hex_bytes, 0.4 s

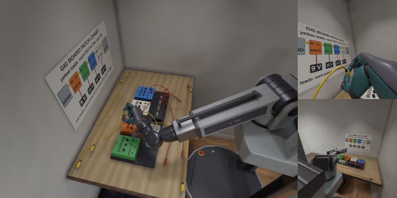R -146 690 562, -83 40 40, 11 -57 81, 0, tips 18 36 104, 19 60 104, 7 33 70, -7 29 64, -17 31 56. Base. Camera 902, -1 72 69, 100 1 0

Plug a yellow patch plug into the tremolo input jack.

7D47577957C47CA9E2FFF800800800800800800800800800800800800800800800800800800
